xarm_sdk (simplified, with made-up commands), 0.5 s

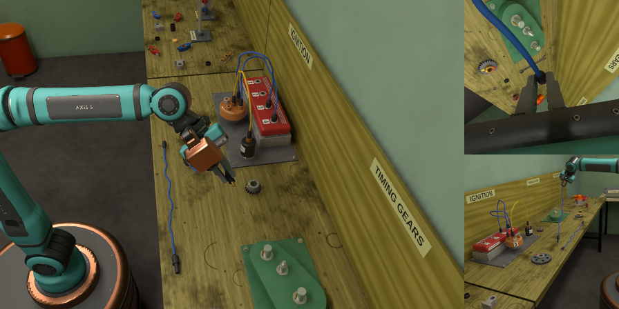R 647 -206 1167, 52 -49 -70, 84 12 53, 15. Camera 513 -836 1884, 16 69 -71, 98 -19 3
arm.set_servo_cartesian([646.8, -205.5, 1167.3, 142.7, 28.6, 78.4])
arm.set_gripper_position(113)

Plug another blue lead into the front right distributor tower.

arm.set_servo_cartesian([678.5, -151.0, 1283.3, 135.7, 8.5, 78.7])
arm.set_gripper_position(2)
